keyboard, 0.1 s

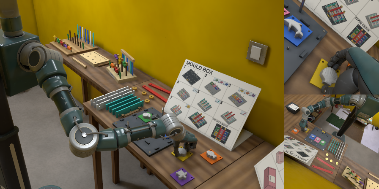R 186 812 931, 0 100 0, 74 0 68, 45, tips 15 17 124, 24 77 126, 6 76 125, -10 41 66, -21 39 59. Base. Camera 833, 1 50 87, 100 -2 0

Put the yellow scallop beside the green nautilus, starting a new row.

> x10 index 0 -1 0
